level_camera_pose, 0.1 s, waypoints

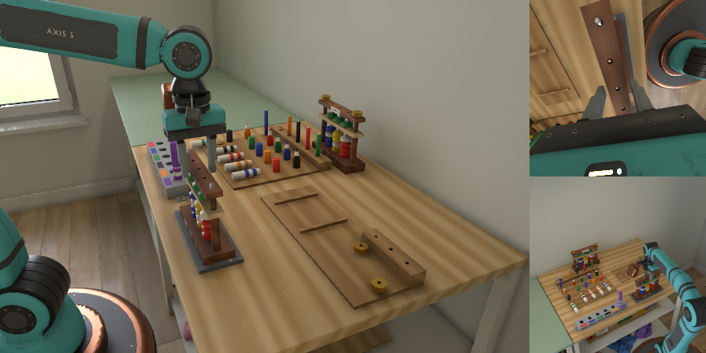R -136 336 706, 0 100 0, -92 0 -40, 44. Base. Camera 1258, -1 45 89, 100 1 0
R466584427500600500408500460044 B500500500

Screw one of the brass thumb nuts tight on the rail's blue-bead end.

R467580426500600500408500461044 B500499500
